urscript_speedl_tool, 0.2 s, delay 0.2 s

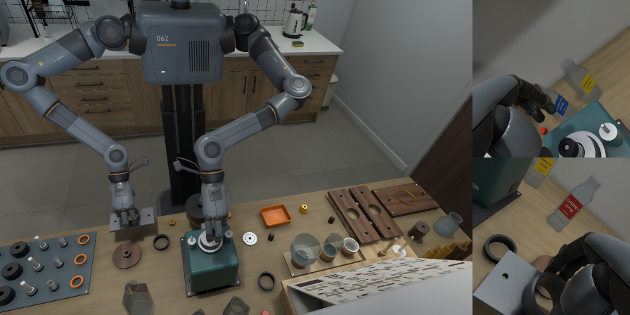R -302 812 551, 0 100 0, 26 0 -97, 50, tips 16 13 124, 27 79 125, 6 80 125, -13 42 57. L -19 661 428, 0 100 -1, -27 1 96, 70, tips 17 -4 124, 27 -90 124, 6 -90 124, -13 -40 67. Base. Camera 915, 6 68 73, 100 -8 0

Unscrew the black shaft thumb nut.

speedl(in_tool([0.000, -0.004, 0.099, 0.00, 0.00, 0.00]), a=5) # right
rq_move(161) # right
set_thumb([0.000, 0.000, 0.000]) # right
set_index([0.000, 0.000, 0.000]) # right
set_middle([0.000, 0.000, 0.000]) # right
set_ring([0.000, 0.000, 0.000]) # right
speedl(in_tool([0.000, 0.000, 0.000, 0.00, 0.00, 0.00]), a=5) # left
rq_move(69) # left
set_thumb([0.000, 0.000, 0.000]) # left
set_index([0.000, 0.000, 0.000]) # left
set_middle([0.000, 0.000, 0.000]) # left
set_ring([0.000, 0.000, 0.000]) # left
set_base([0.000, 0.000, 0.00])
